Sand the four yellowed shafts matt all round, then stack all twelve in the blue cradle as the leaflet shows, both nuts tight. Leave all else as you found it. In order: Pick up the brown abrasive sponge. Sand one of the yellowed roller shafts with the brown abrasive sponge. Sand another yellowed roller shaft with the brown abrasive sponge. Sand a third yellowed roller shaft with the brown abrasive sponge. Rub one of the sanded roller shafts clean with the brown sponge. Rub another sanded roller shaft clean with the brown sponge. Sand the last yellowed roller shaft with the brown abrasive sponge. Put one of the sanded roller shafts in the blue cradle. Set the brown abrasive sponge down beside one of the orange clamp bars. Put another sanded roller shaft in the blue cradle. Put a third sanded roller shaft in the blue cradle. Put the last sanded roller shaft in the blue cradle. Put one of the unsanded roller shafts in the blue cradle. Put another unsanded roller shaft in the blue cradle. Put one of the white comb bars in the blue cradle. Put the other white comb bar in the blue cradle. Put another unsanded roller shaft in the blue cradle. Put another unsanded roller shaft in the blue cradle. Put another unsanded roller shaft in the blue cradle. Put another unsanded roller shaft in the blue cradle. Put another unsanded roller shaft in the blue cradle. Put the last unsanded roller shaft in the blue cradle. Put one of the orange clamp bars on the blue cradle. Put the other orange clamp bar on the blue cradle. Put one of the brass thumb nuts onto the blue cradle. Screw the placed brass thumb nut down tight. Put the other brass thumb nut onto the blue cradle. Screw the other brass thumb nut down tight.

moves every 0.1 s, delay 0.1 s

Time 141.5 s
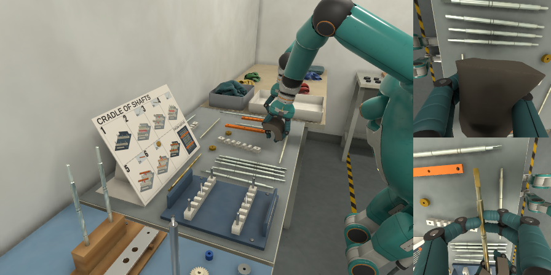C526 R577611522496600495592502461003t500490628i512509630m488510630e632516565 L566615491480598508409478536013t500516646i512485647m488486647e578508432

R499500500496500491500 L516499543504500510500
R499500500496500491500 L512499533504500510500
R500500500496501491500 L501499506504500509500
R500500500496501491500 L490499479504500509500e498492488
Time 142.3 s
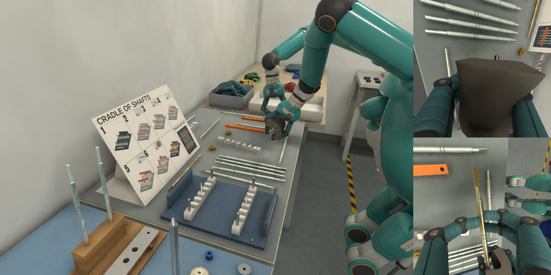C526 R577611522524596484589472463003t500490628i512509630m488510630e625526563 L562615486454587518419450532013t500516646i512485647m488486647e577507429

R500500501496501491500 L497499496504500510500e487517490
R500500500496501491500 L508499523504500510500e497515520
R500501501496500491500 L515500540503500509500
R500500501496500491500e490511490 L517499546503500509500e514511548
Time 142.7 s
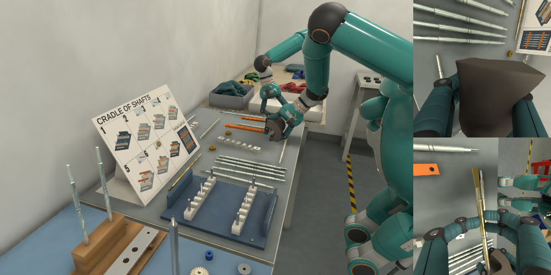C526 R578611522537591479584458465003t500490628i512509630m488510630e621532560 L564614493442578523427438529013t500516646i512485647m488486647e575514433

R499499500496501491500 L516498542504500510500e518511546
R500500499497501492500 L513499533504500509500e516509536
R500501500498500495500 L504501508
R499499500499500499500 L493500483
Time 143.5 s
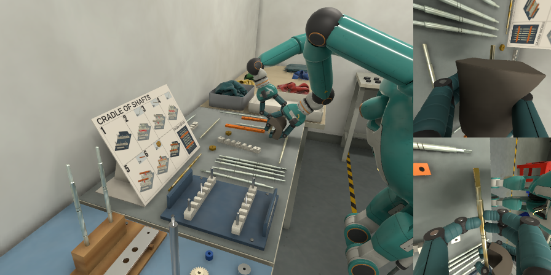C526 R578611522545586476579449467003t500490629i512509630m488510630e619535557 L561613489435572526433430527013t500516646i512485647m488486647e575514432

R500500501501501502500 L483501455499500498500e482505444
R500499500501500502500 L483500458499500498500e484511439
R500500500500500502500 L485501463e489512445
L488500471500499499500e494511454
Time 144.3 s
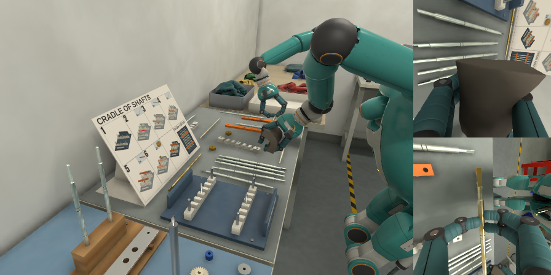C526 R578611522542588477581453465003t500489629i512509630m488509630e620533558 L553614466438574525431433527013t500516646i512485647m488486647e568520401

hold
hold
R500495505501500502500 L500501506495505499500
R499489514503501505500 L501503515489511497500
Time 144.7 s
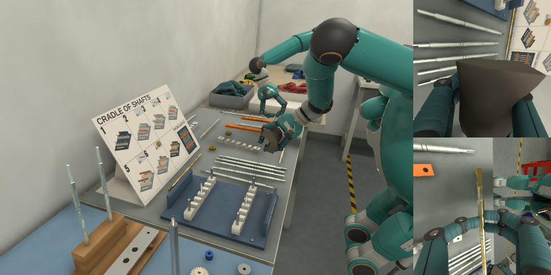C526 R578610523541589478581454465003t500489629i512509630m488509630e620532559 L553614467439575524431434531013t500516646i512485647m488486647e568519402

R498479527506503509500 L503507528481520494500e507482535
R499473536508503511500 L504510537476528491500e513478550
R499472537507503512500 L505509538477530490500e517479553
R499475533507503511500 L504507533481528491500e516486545
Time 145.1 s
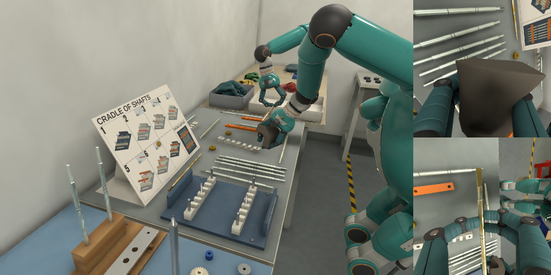C526 R576601534528595485585468459003t500489629i512509630m488509630e627525564 L554617479453586518441454567013t500516646i512485647m488486647e571513415

R498477531507503511500 L503508530483527491500
R498476531506503511500 L503508531486527491500e498516520
R498476531506503510500 L504508532487528490500e486535508
R498476532507503511500 L504509531487529489500e482547504
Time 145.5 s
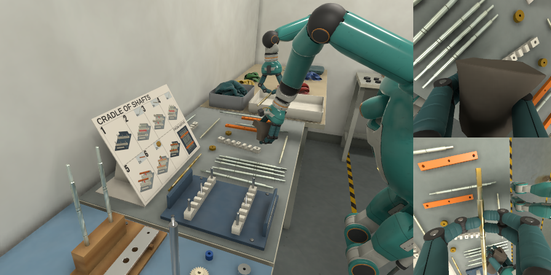C526 R575591550510599494587489452003t500490629i512509630m488509630e640515572 L556622495474596510475483595013t500516646i512485647m488486647e573518431

R497471535507504513500 L503507534488532488500e485555509
R498469540508504514500e531486512 L504509537489535486500e492562519
R499469545508504515500e532489512 L504510530492529488500e499553521
R498465546508504516500e534490512 L501505522496521492500e505532519
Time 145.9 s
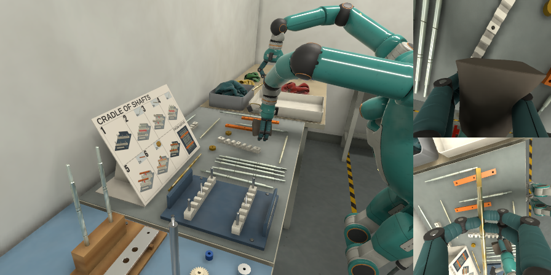C526 R573578568488599506584513447003t500490629i512509630m488509630e653509577 L558625509496600501518499598013t500516646i512485647m488486647e569541438

R499468544508504515500e531495511 L501504511499511496500
R498470541507504515500e528498510 L500501504500504499500
R498477532505503512500
R499485521504502508500
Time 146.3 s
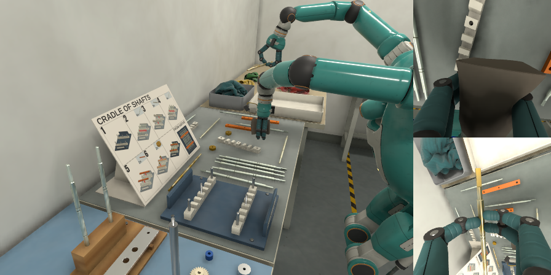C526 R571565585468593517575536445003t500490629i512509630m488509630e665508582 L559626512500600500528500596013t500516646i512485647m488486647e571545441

R499492510502501504500
hold
hold
hold
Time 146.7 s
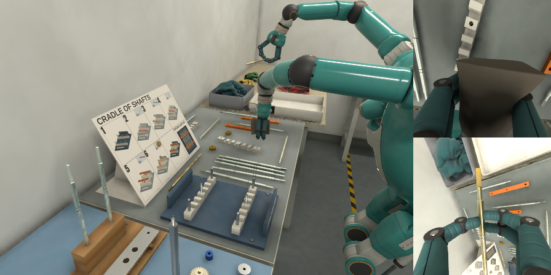C526 R571563588465592519574539445003t500490629i512509630m488509630e666508582 L559626512500600500528500596013t500516646i512485647m488486647e570545441

B502498500
B510493501
B521485502
B531477502
L498502503499500499500 B536474502
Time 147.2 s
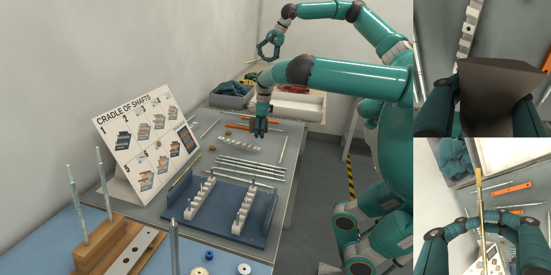C526 R567562593465592519574540445003t500490629i512509630m488509630e661508591 L555626517499600501528500596013t500516646i512485647m488486647e565545449

B535475502
B527480502
B515489501
hold
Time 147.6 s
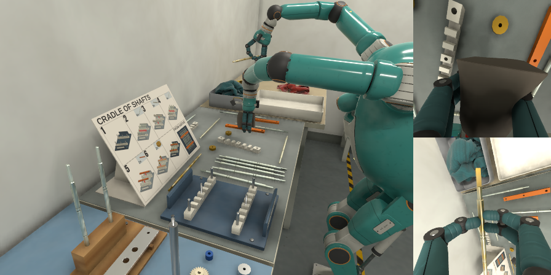C526 R557564607465592518574539445003t500490629i512509630m488509630e653508602 L545626530501600499527500596013t500516646i512485647m488486647e558545460

hold
hold
hold
hold
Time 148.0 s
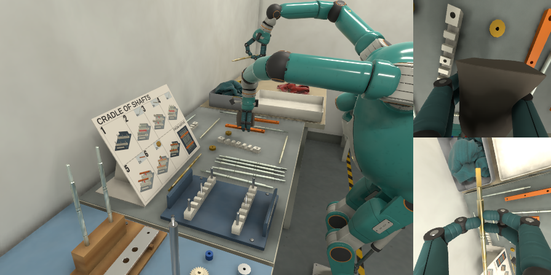C526 R557563607465592518574539446003t500490629i512509630m488509630e652508603 L545626530500600500527500596013t500516646i512485647m488486647e558545461

hold
hold
hold
hold
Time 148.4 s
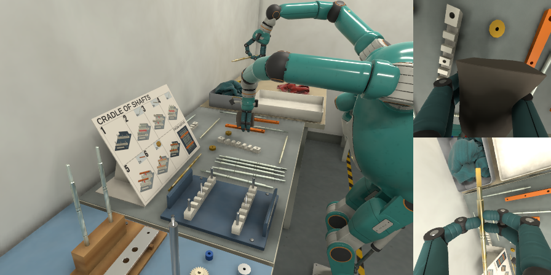C526 R557563607465592518574539445003t500490629i512509630m488509630e652508603 L545626531500600500527500596013t500516646i512485647m488486647e558545461

hold
L499502499
L499506498
L499514498
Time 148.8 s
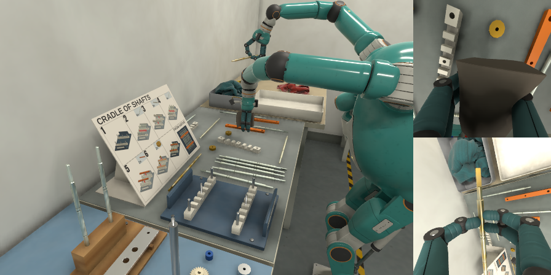C526 R557563607465592518574539445003t500490629i512509630m488509630e652508603 L545627531500600500527500596013t500516646i512485647m488486647e557546461

L500521500
L500521500
L501517500
L501511500
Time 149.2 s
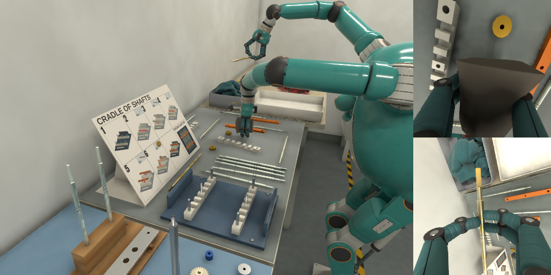C526 R556563607465592518574539445003t500490629i512509630m488509630e652508603 L545635530500600500527500596013t500516646i512485647m488486647e558551462

L500507500
hold
hold
hold
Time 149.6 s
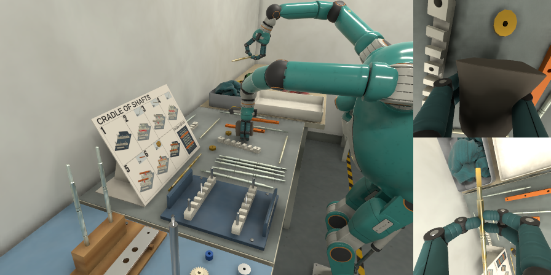C526 R557563607465592518574539445003t500490629i512509630m488509630e652508603 L545637530500600500527500596013t500516646i512486647m488486647e558552462

Lt500503501i500497501m500497501
Lt500523504i500477504m500477504
Lt500543502i500457501m500456502
Lt500545500i500460501m500454500
Lt500540494i500456495m500456495
Lt500530492i500467492m500466492
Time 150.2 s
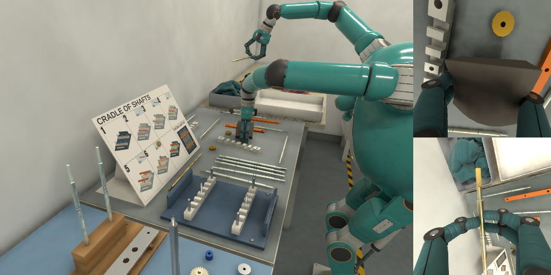C526 R557563607465592518574539445003t500490629i512509630m488509630e652508603 L545637531500600500527500596092t500557648i512448650m488448650e558552462

Lt500514496i500476493m500476492
Lt500501500i500491497m500497499
Lt500494502i500502500m500507502
Lt500493502i500508502m500511503
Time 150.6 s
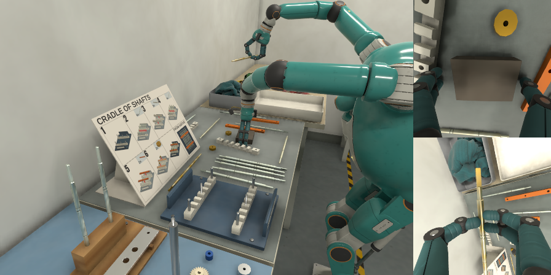C526 R556563607465592518574539445003t500490629i512509630m488509630e652508603 L545637530500600500527500596126t500576643i512422643m488421643e558552462

Li500509503m500507502
Lt500497501
hold
hold
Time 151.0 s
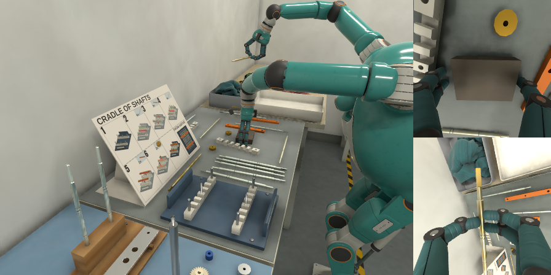C526 R557563607465592518574539445003t500490629i512509630m488509630e652508603 L545637530500600500527500596120t500569645i512431646m488432646e558552462

L500500501t500506500i500494500m500494500
L500500502
L502499504
L502498506
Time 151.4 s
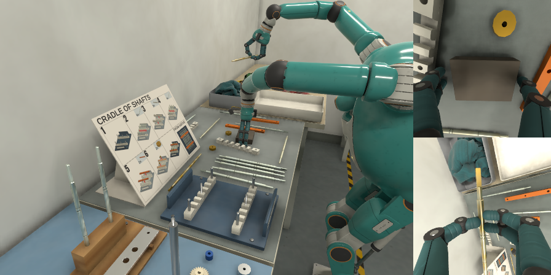C526 R557563607465592518574539445003t500490629i512509630m488509630e652508603 L545637531500600500527500596126t500574645i512426646m488426646e558552462

L502497507
L502498507
L502498505
L501499503
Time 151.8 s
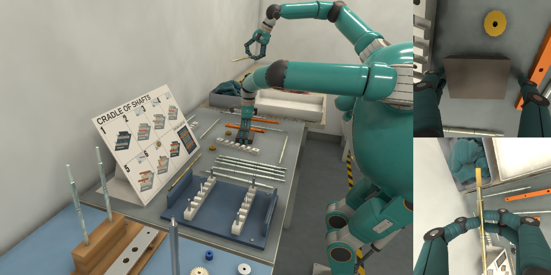C526 R557563607465592518574539445003t500490629i512509630m488509630e652508603 L546636534500600500527500596126t500575645i512426646m488426646e560552465

hold
hold
hold
L499501498500499500500t500495500i500506500m500506500
L498502496500498500500
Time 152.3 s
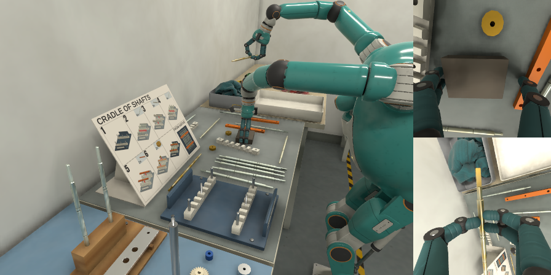C526 R557563607465592518574539445003t500490629i512509630m488509630e652508603 L546636534500600500527500596126t500574646i512427646m488427646e560553465

L497503495500498500500t500495500i500505500m500505500
L497503495500498500500t500496500i500505500m500505500
Lt500496500i500504500
L499500499
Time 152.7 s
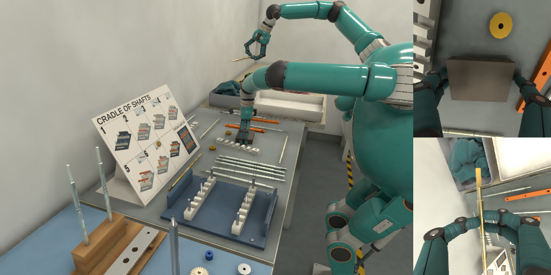C526 R556563607465592518574539445003t500490629i512509630m488509630e652508603 L545637532500600500524500597117t500568646i512434647m488434647e559553464

Lt500499501i500502501m500502501
Lt500490503i500509502m500509502
Lt500495500i500507500m500507500
Lt500490499i500510499m500510499
Lt500492498i500508499m500508499
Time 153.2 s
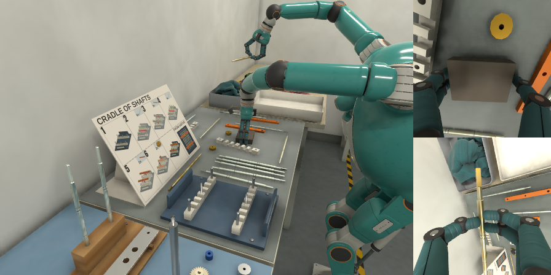C526 R557563607465592518574539445003t500490629i512509630m488509630e652508603 L544637532500600500524500597102t500561647i512442648m488442648e559553464

Lt500493499i500510499m500510499
Lt500493500i500510500m500510500
Lt500492500i500505500m500505500
Ri500487492m500484489 Lt500491500i500505500m500505500
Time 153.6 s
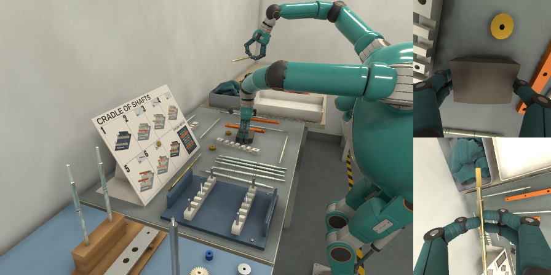C526 R557563607465592518574539445003t500490629i512509630m488509630e652508603 L544637532500600500524500597087t500555645i512451646m488451646e559553464

Lt500493501i500507500m500507500
Lt500480500i500519499m500519499
Lt500466495i500530496m500529496
Lt500464493i500530495m500530495
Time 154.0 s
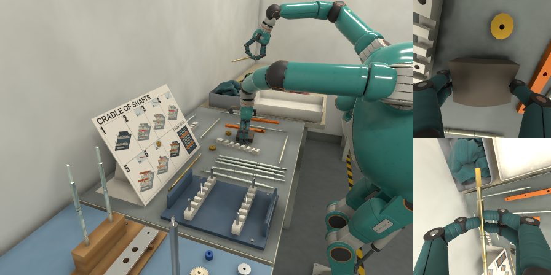C526 R557563607465592518574539445003t500490629i512509630m488509630e652508603 L544637532500600500524500597070t500546646i512459646m488459646e559553464

Lt500471492i500525495m500525495
Lt500484495i500518497m500518497
Lt500495500i500510500m500510500
Lt500503503i500503502m500503502
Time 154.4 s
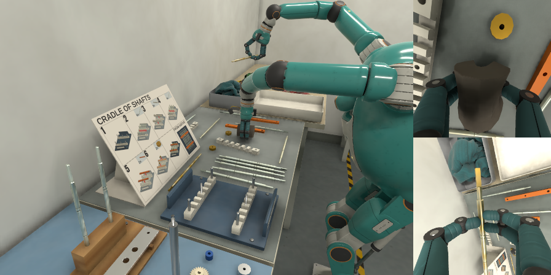C526 R557563607465592518574539445003t500490629i512509630m488509630e652508603 L544637532500600500524500597013t500516640i512486642m488485642e559553464

hold
Lt500503503i500500502m500500502
L500498500t500502502i500500501m500500501
L500495500t500502501i500500501
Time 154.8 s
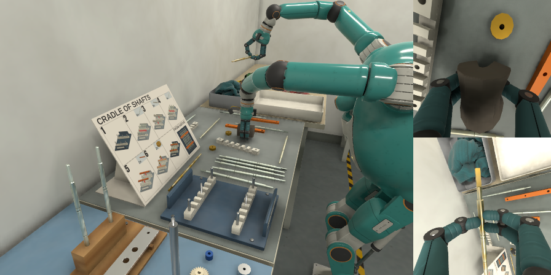C526 R557563607465592518574539445003t500490629i512509630m488509630e652508603 L544637532500600500524500597020t500521643i512485645m488484645e559553464

R501502496 L500487499m500501500
R501506490500499501500 L500478499500499500500
R502514479501497502500 L499470490499488497500t500499500i500501500
R503523467502496503500 L498466476496472493500m500501500
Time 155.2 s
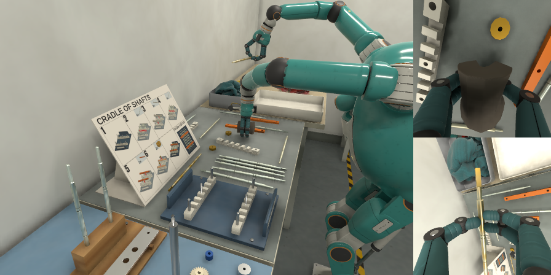C526 R557565605464592518574540446003t500490629i512509630m488509630e652508603 L544632532500600500524500597025t500525645i512483646m488483646e558549463

R503529458502495504500 L496464466493461491500t500499500i500501500
R503532453502495504500e495499498 L496464463491457491500
R504533452502495504500e490498496 L497464462488455491500i500501500m500501500
R504533452502494504500e484499494 L497465461486455491500
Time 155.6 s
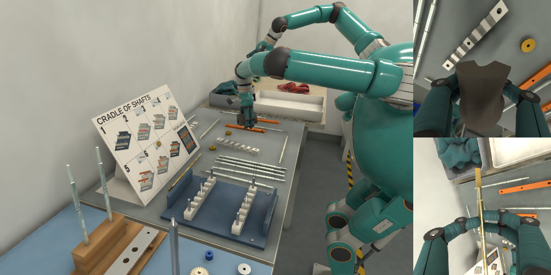C526 R558576589459589519575545452003t500490629i512509630m488509630e652509603 L543617519513599495473508596027t500526645i512483646m488482646e554540452

R505534452502494504500 L496465461484456492500i500501500
R505534452503495504500 L497467462483458493500e500478479
R504533452503495504500 L498473472485467495500
R504533452503495504500 L500482485489477497500
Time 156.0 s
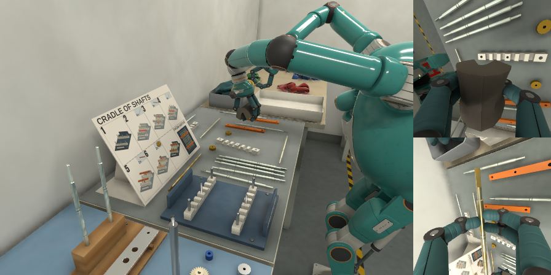C526 R560591568452585520576552461003t500490629i512509630m488509630e642509599 L543601502530595489423531555027t500527645i512482647m488482647e553531441

R504533454502495504500 L505494506493488498500
R504531456502495504500 L511503526497495499500
R503524466502496503500 L515509536
R502516478501498502500 L515509537
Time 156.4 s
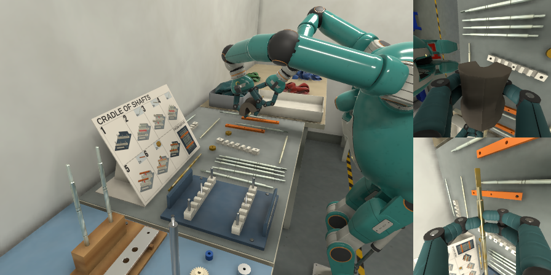C526 R562607546445581519575559470003t500490629i512509630m488509630e621517589 L546598505537592486414539532027t500527645i512482647m488482647e555531449

R502508488500499501500 L512507530
L508505520
R500500499 L505503511
hold
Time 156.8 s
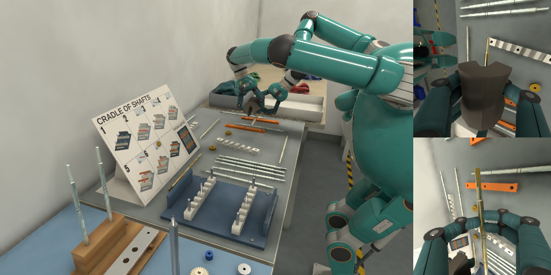C526 R563610542443580519575560471003t500490629i512509630m488509630e618519587 L550601516537592486414539533027t500527645i512482647m488482647e557533457

hold
hold
hold
R500500500499500501500 L500505500
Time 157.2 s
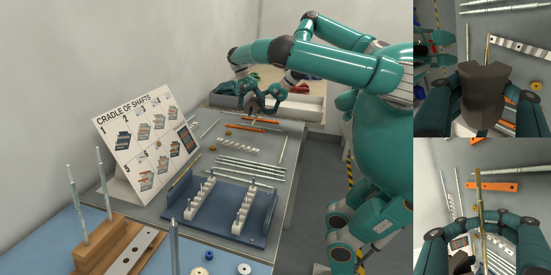C526 R563610542443580519575560471003t500490629i512509630m488509630e618519587 L551601517537592486414539533027t500527645i512482647m488482647e558534458

R500500500498501501500 L500511500
L502517499
L504520498
L506521497
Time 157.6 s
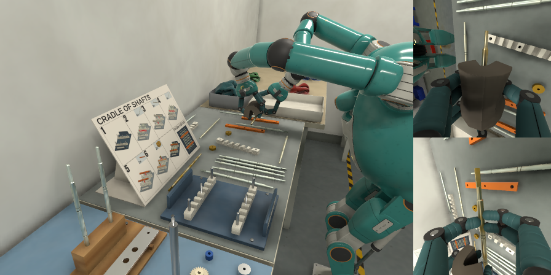C526 R563610542443580518574560470003t500490629i512509630m488509630e619519588 L551608517537592486414539533027t500527645i512482647m488482647e557537457

L507519497t500496499i500503499m500503499
L506514498t500485496i500511496m500511496
L504510498t500474490i500520492m500520492
L503506499t500468485i500525489m500525489
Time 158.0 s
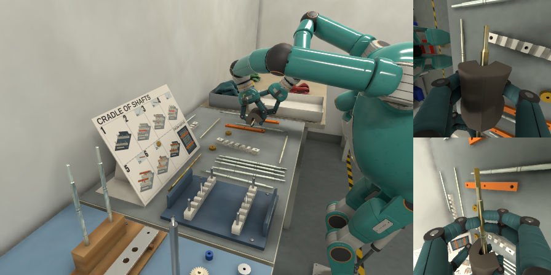C526 R563610542443580518574560470003t500490629i512509630m488510630e619519588 L554614516537592486414539533012t500517643i512489644m488488644e556539456

L501504499t500476488
L501502500t500489496i500511497m500511497
L501502500t500498501i500504500m500504500
Lt500503504i500500502m500499503
